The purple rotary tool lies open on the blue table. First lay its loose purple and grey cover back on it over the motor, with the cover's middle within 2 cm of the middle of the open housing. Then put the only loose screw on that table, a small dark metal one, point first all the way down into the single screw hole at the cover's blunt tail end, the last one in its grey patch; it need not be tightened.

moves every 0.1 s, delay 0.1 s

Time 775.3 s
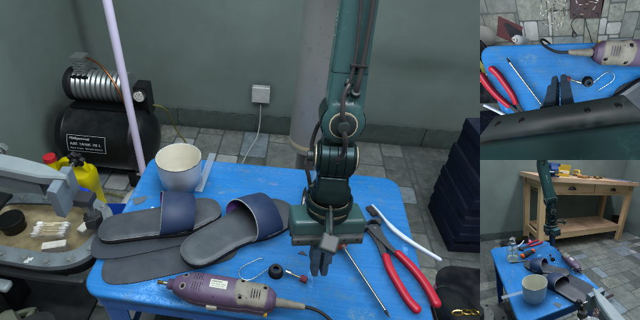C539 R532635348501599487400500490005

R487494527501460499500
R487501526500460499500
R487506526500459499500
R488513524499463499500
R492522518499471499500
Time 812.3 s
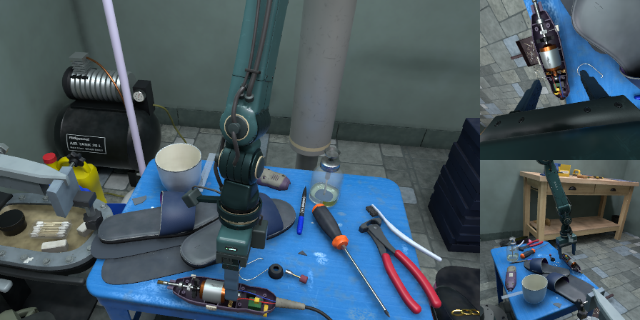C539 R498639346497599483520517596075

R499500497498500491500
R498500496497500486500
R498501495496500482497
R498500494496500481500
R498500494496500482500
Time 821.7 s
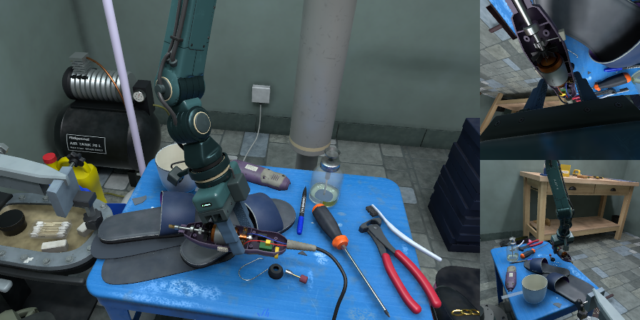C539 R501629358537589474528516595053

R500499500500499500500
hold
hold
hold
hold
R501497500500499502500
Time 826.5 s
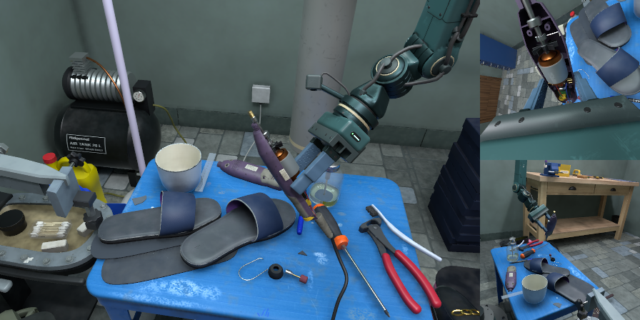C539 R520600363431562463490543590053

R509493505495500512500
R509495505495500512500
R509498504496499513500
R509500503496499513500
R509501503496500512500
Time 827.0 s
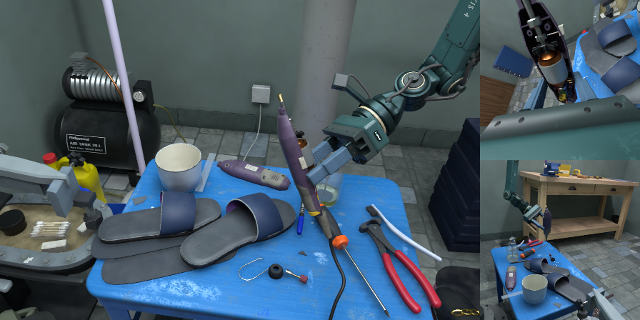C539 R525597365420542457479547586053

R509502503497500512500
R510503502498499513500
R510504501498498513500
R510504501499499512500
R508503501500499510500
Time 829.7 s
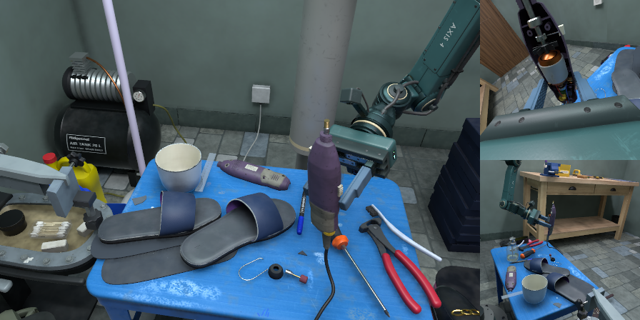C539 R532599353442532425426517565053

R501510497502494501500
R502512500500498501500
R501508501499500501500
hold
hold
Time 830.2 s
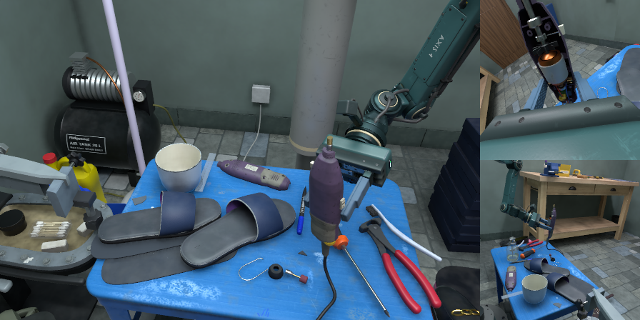C539 R532604352445533423422515561053

R500499500
hold
hold
hold
hold
R501502501499500500504
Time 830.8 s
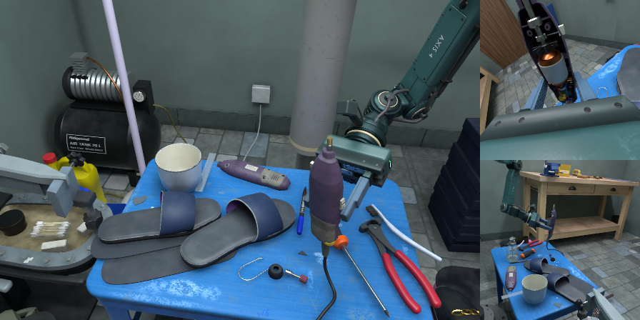C539 R532604352445533423422515561053

R501505502499500501500
R501507502
R501506501
R501506502499499501500
R501506502
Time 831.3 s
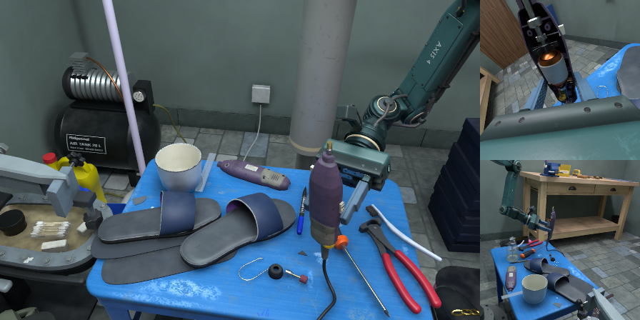C539 R532607353445532423422515561053

R501506502
R501506502500500501500
hold
R501500500
hold
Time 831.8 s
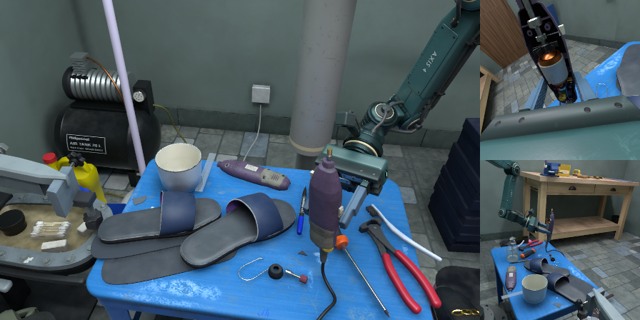C539 R533610354445531422422514560053

hold
hold
hold
hold
R497502495500502500500
R494504490500505500500
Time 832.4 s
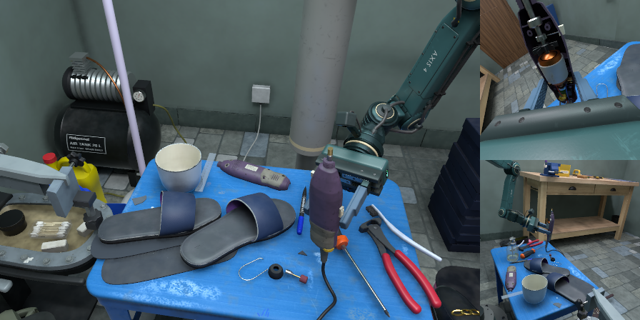C539 R533610353445531422422514561053

R493505487500507500500
R493505486500507500500
R492505485500508500500
R492505486499507500500
R494505488499506500500
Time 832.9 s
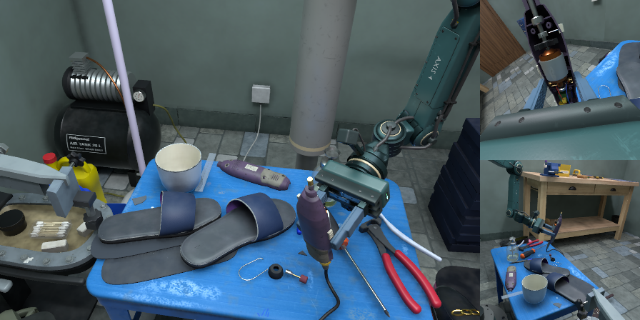C539 R529613346435531431431514571053

R495504491500505500500
R497501494
R499500498499501500500
hold
hold
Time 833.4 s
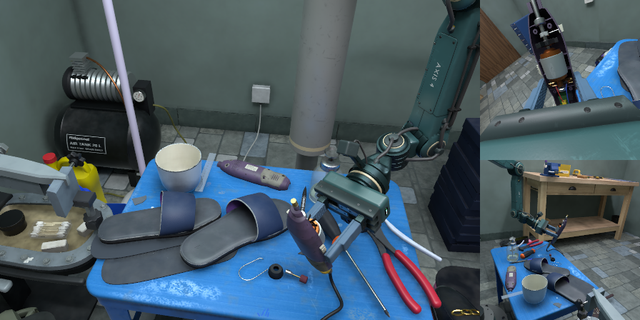C539 R527615343431531434435515575053

hold
R500500500
R500502500
R500504500
R500504500
R501504500
R501504500
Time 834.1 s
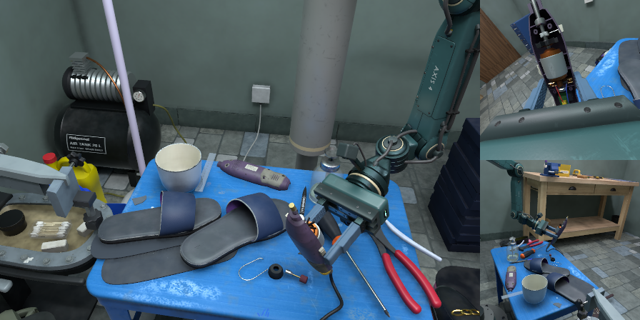C539 R526616343431531434435515575053

R501504500
R500498500
hold
hold
hold
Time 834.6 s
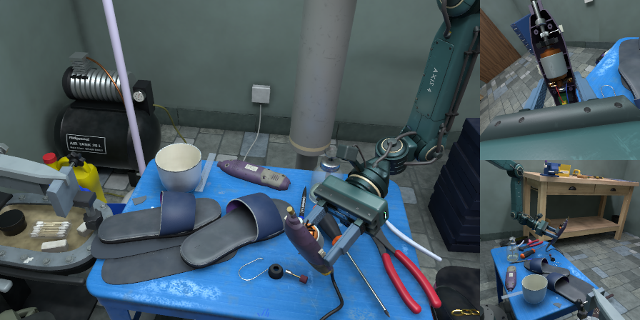C539 R527617342431531434435515575053

hold
hold
hold
R502498505
R504497510
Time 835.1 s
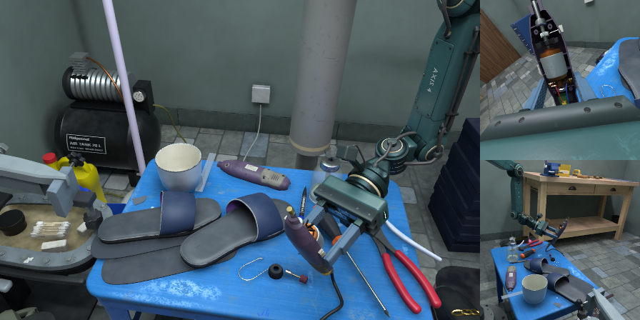C539 R526617342431531434435515575053

R504497511
R503497511
R503497511501500501500
R503497511
R503497511
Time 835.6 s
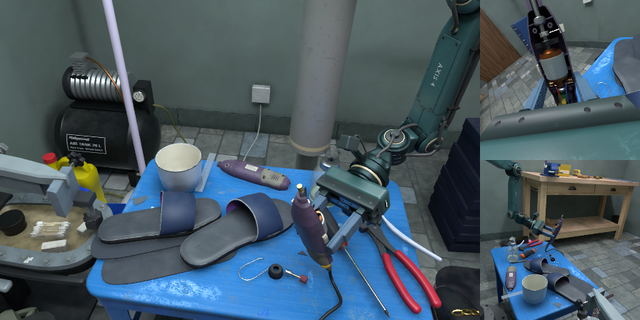C539 R528616348431531434435515575053

R504497511
R504498511
R503498511
R501498507501500501500
hold
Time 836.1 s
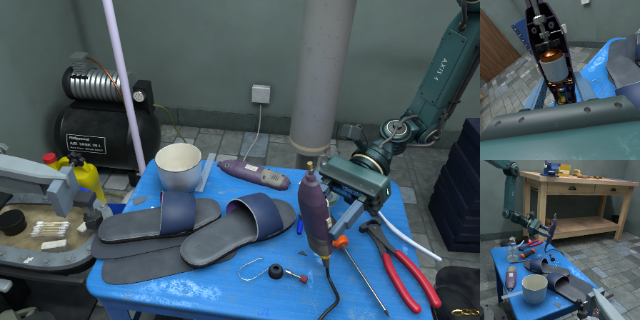C539 R530614354431531434435515575053

R500499500
hold
hold
R500500501502499499500
R501500502504499497500
R501500502506499494500
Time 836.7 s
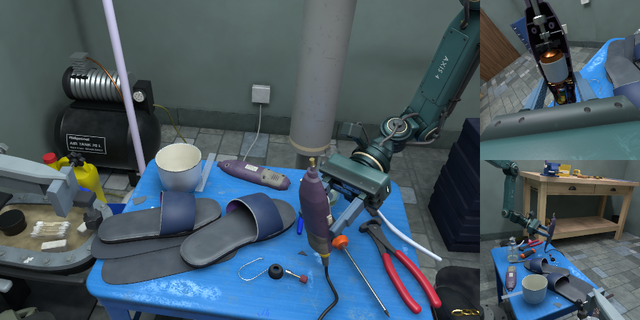C539 R531614354432532434435515575053

R501501502508499493500
R501501502508498492500
R501500503507498492500
R502500503508498492500
R501501503508499492500
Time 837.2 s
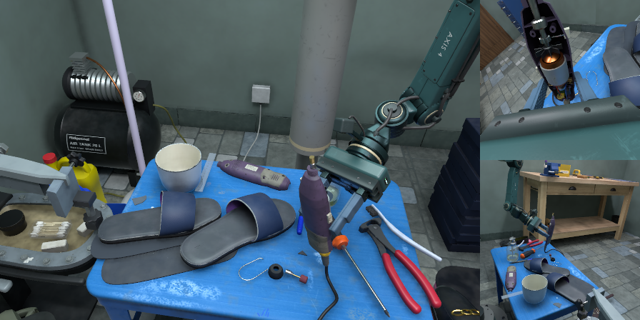C539 R531615355439549437435514574053

R501501502508499492500
R501501502508498491500
R502501502508498492500
R502501503507498493500
R501500502505499494500
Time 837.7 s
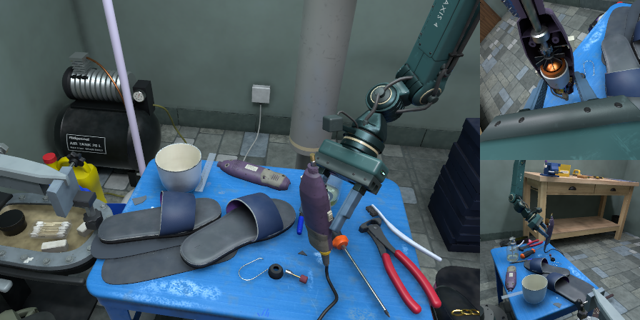C539 R532615357450566444435514575053

R500500501504499495500
hold
hold
hold
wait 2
R500492500500501500490
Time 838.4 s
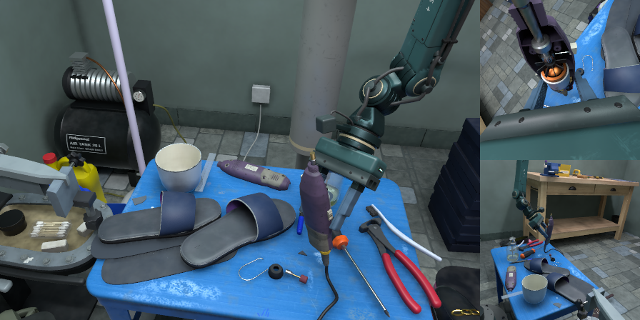C539 R532615357456573447435514574053

R500483500500501501500
R500478500500501502500
R500477499499501502500
R499476497499502502500
R499478495499502503500
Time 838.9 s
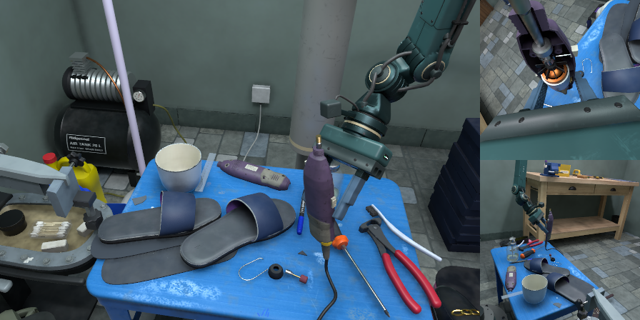C539 R532607357454572448436514575053

R499485489499502504500
R499491483499503506500
R499496480499504507500
R500500481499504508500
R502506487498503509500
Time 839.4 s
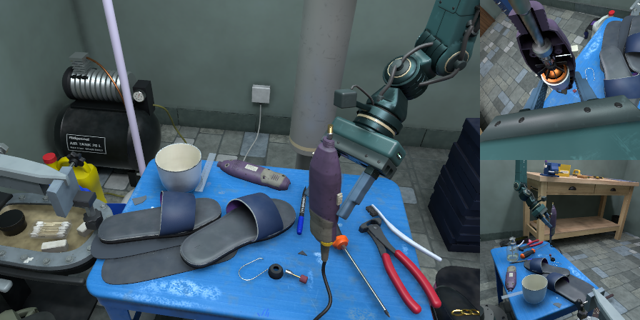C539 R531601349444566450440509579053

R506511495497501509500
R507511500497500507500
R506509501497500505500
R503504501
R501501501499500501500
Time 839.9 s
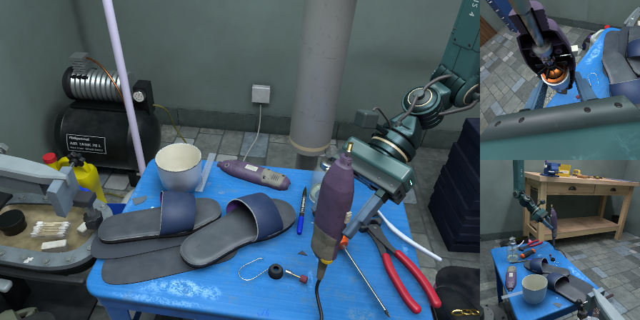C539 R533606347435557449441505580053

hold
hold
hold
hold
hold
R502500501498500502500
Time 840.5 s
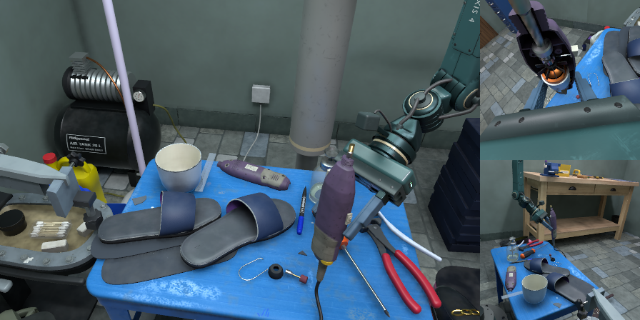C539 R534606347435556449441505580053

R504502503497500504500
R506504505497500505500
R508504505496500506500
R508505505496500507500
R508505505496500507500
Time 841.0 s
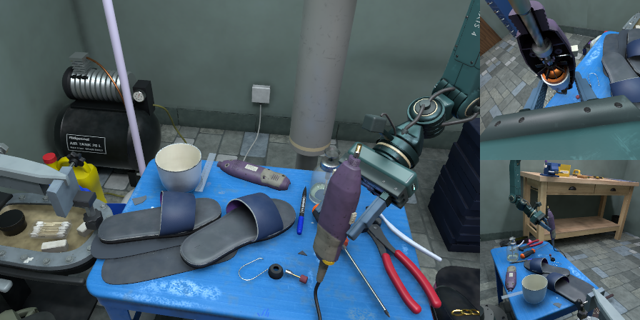C539 R536608349432549446440504580053

R507504505496500507500
R507504504495501506500
R507504503495501506500
R507504504496500507500
R506504504496500507500
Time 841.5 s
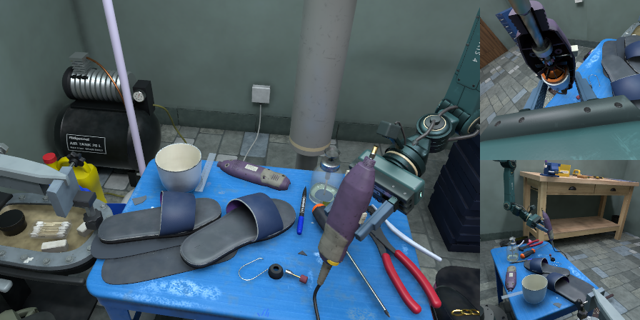C539 R540611351426537444441504580053

R505504504495501506500
R506504504495501506500
R506503504496500507500
R505503503496500507500
R505503503496500506500
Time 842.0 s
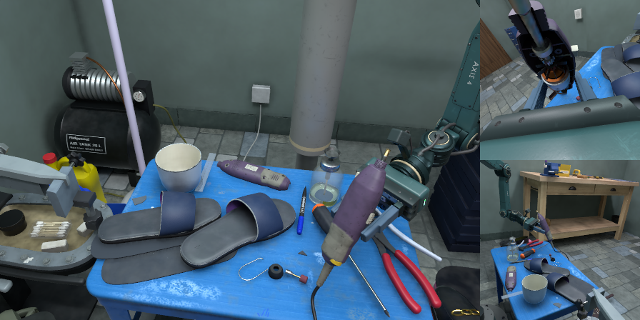C539 R543614353421522442441502581053

R504501503496501504500
R503500502497500503500
R501500501499500502500
hold
hold
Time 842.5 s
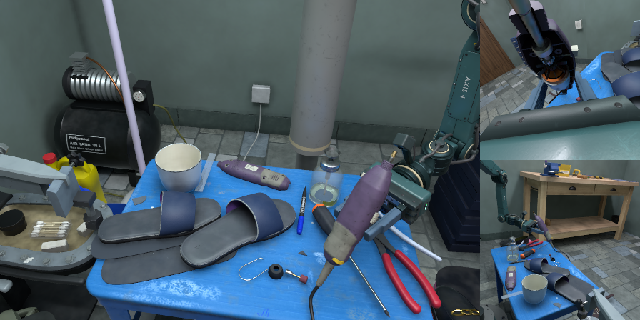C539 R545615354420514442441503581053

hold
hold
hold
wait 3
R499499501497501499500
R498500502495502497500
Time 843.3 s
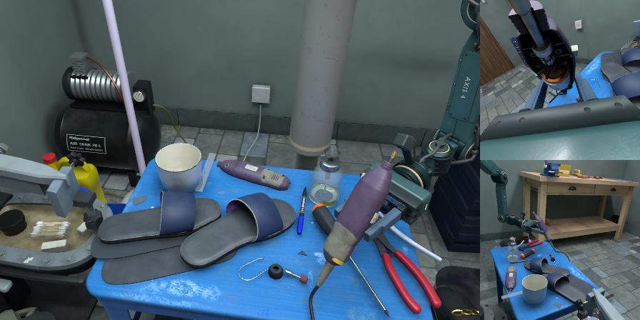C539 R545615354420515442442502581053

R497500502493503496500
R496500503491503495500
R496500503491503494500
R496500504491504494500
R496500503490504494500
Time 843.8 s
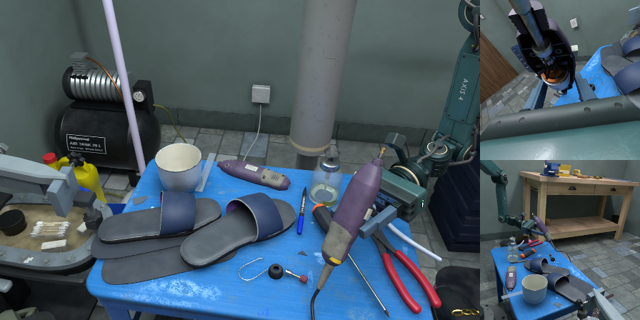C539 R543615356418514444447519582053

R496501503490504494500
R496500503491503494500
R496500503491503495500
R497500503490504495500
R497501503490504495500
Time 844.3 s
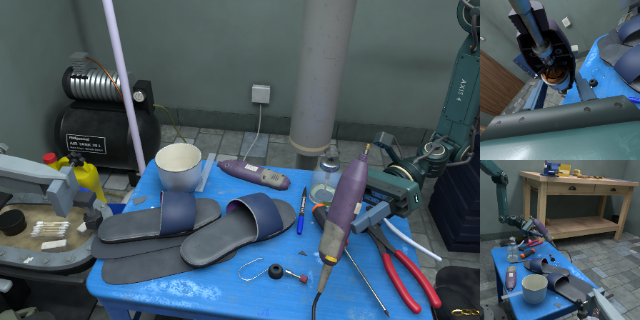C539 R541616357416514448457541580053

R497501503490504494500
R496501503490504494500
R496501503491504495500
R497501503491504495500
R497501503490504495500
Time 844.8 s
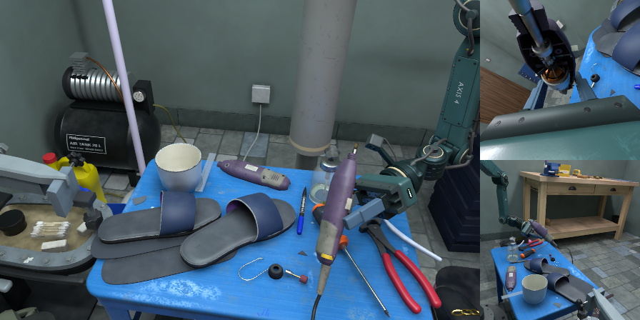C539 R539617359414515451467558575053

R497501503490503495500
R496501504490503496500
R497501503490504496500
R497502503490504495500
R498502503490504495500
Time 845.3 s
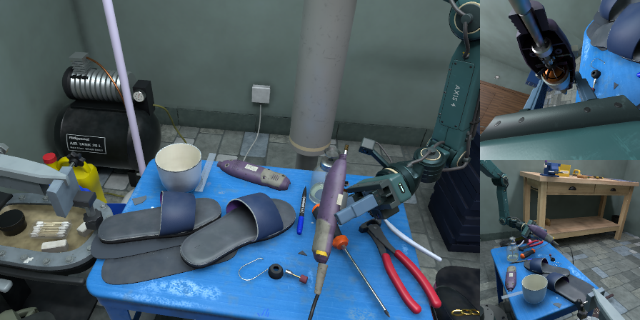C539 R537618361412514455480575563053

R498502503490504496500
R498501502490504496500
R498501503490504496500
R498502503490503496500
R499502503489503496500
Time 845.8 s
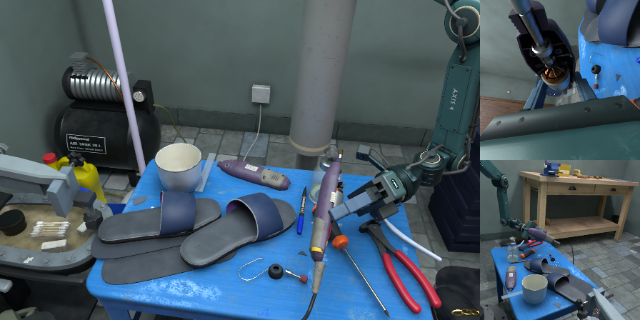C539 R536620362410514459490586550053

R498501503489504496500
R498501503490504496500
R498501503491503496500
R499501502492503497500
R499500501494502498500
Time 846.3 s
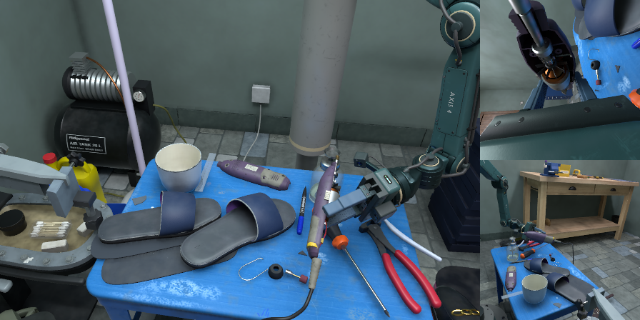C539 R535621364409514462501594533053

hold
hold
hold
hold
hold
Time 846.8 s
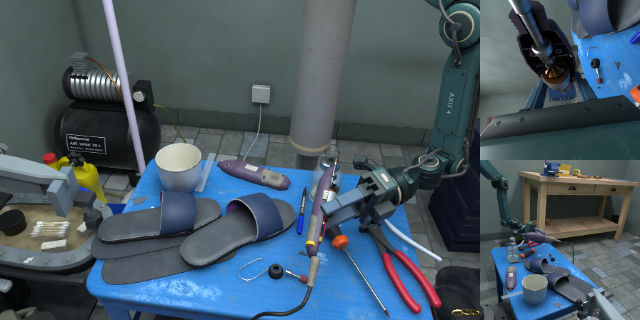C539 R535621364408514463504596528053

hold
hold
hold
hold
hold
R498493499504499499500
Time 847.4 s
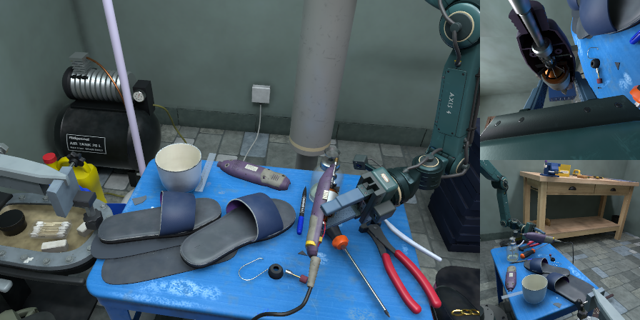C539 R535621364408514463504596528053

R494487497508496498500
R492481496510495496500
R491479497512494496500
R490478496512493496500
R489479496512493495500
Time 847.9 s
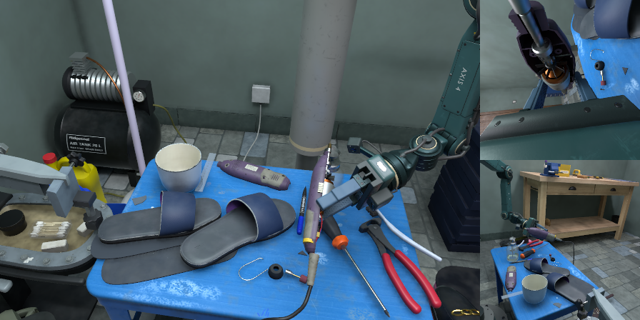C539 R532615363413526459506590542053

R486482494513492492500
R483486493513491489500
R481489492512491487500
R481491492511491486500
R481494492511490485500
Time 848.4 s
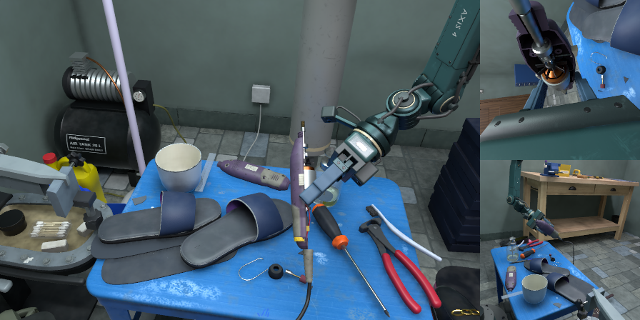C539 R523606359430554454514574566053

R481496491510490485500
R481498491509491485500
R482501491509492484500
R482505491510492483500
R482508490510492483500
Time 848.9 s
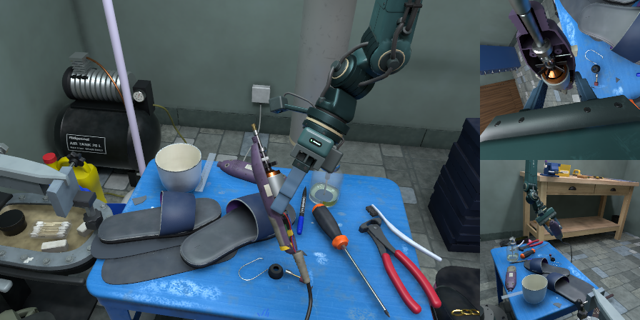C539 R513605355455578456520557580053

R483510489510493483500
R484511489510493482500
R486514490510493483500
R486516490510493483500
R488518490510493484500
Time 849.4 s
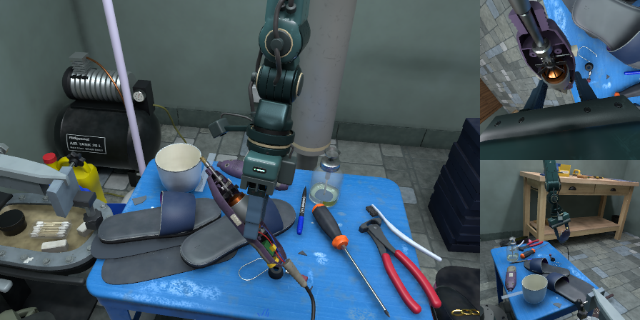C539 R504612349489594469524533591053

R488520490510494485500
R490521491509494487500
R491519492507495488500
R493519495505496491500
R495519497503498495500
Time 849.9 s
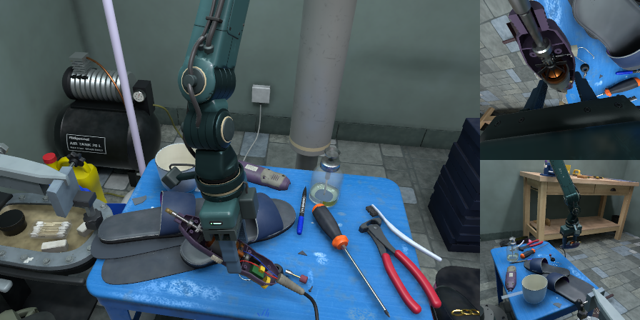C539 R498623344519597486518510598053

R498518498502499498500
R499516498
R500515499
R500514500
R500508500
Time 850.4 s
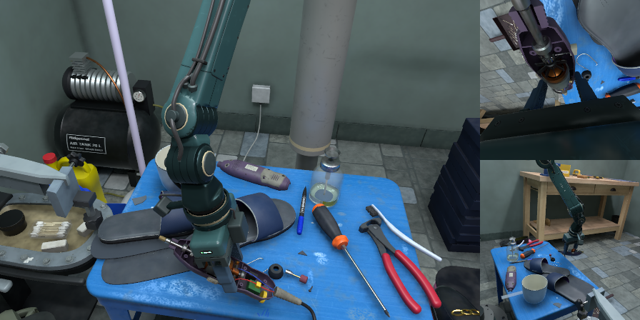C539 R497634343524597490516506598053

hold
hold
hold
hold
hold
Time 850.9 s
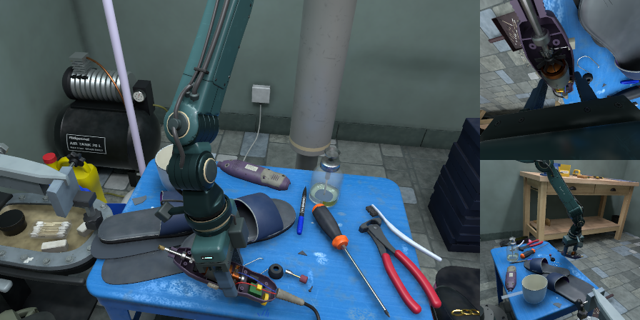C539 R497636343524597490516506598053

R500500500
R500505500
R500510500
R500512501
R499513501
